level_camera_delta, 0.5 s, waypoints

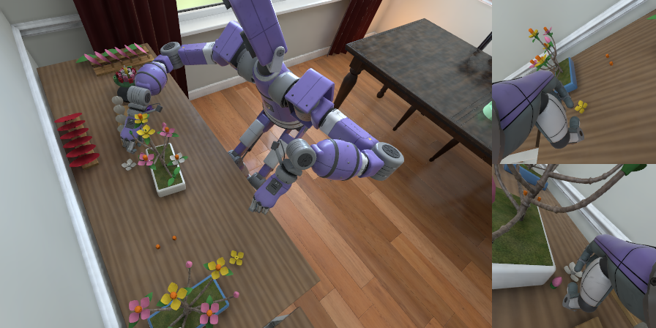R -367 880 633, -5 97 -22, -21 -23 -95, 12, tips 17 27 106, 18 65 107, 6 43 74, -10 40 65. L 127 731 339, 0 100 0, 68 0 73, 9, tips 17 -30 106, 18 -64 107, 7 -43 74, -10 -41 66. Base. Camera 923, 9 83 56, 99 -11 0

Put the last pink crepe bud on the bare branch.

R513532493500500500499t500501500i500500500m500501500r500500500 L500500500500500500501t500500500i500500501m500500499r500500500 B500500500
